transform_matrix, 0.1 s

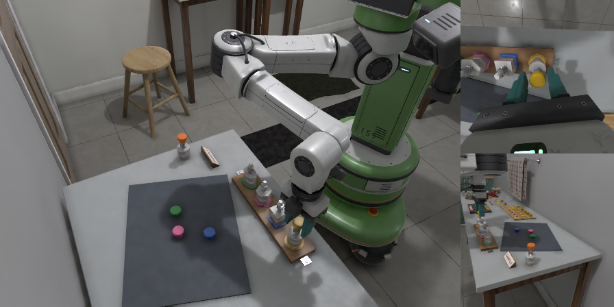R 734 70 92, 0 0 -100, 17 99 0, 41. Base. Camera 1213 256 802, -55 -46 -70, -64 77 1
matrix: -0.986 0.166 0.004 0.734 0.166 0.986 -0.002 0.070 -0.004 -0.001 -1.000 0.092; gripper: 0.041
base: 0.000 0.000 0.000

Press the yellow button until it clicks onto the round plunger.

matrix: -0.986 0.165 0.004 0.734 0.165 0.986 -0.002 0.070 -0.004 -0.001 -1.000 0.110
